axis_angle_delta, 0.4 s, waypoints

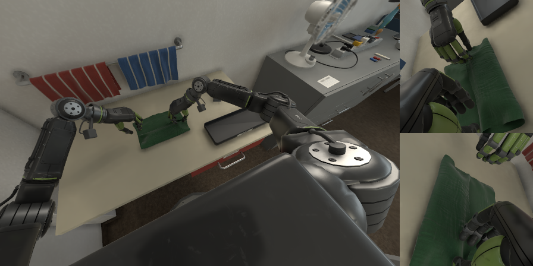R 506 -119 810, 2 6 -100, 26 96 6, 23, tips 15 28 124, 21 66 125, 4 66 125, -13 66 122, -28 68 110. L 501 83 866, 2 -5 -100, -17 98 -5, 21, tips 15 -28 125, 21 -64 126, 4 -65 125, -13 -66 122, -28 -68 109. Base. Head -26 57. Camera 85 -30 1348, 48 -23 -84, -44 -90 0

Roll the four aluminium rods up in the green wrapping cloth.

right position: 2.4 -0.6 1.5; rotation: -0.08 -0.10 0.99 2.9; gripper: 2.3; thumb: 0.0 0.0 0.0; index: 0.0 0.0 0.0; middle: 0.0 0.1 0.0; ring: 0.0 0.0 0.0; little: 0.0 0.0 0.0
left position: 0.0 0.0 0.0; gripper: 2.1; thumb: 0.0 0.0 0.0; index: 0.0 0.0 0.0; middle: 0.0 0.0 0.0; ring: 0.0 0.0 0.0; little: 0.0 0.0 0.0
